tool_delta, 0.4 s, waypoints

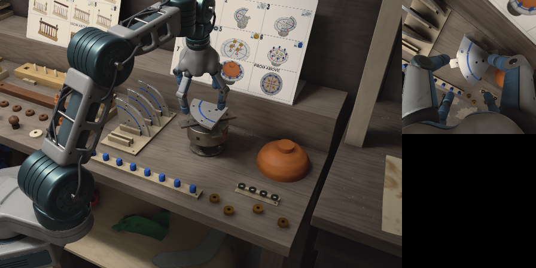R 1 582 956, 5 99 11, 79 3 -61, 113, tips 0 -66 158, 66 0 157, 0 66 158, -66 0 158. Base. Camera 786, 0 60 80, 100 0 0

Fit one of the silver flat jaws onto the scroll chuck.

R519495544498487478501t500500500i500500500m500500499r500500500 B500500500
